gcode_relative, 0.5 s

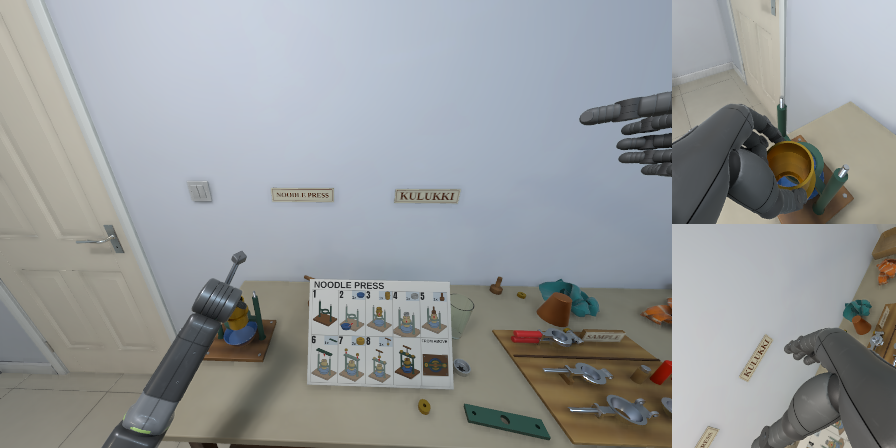R 354 -299 694, 87 45 -21, 43 -89 -15, 96, tips 15 -12 123, 21 106 124, 4 106 125, -13 107 122, -28 104 102. L 578 309 224, 56 -17 -81, -27 -96 1, 33, tips 15 -13 124, 15 -79 125, 6 -45 63, -10 -43 56, -22 -42 51. Base. Camera 84 1 695, 91 2 -40, 2 -100 0

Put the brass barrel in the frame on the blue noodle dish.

T1 G91 G1 X0.7 Y0.0 Z-0.1
T2 G91 G1 X49.1 Y26.7 Z-17.7 A0.2 B-0.3 C3.6 S18.4
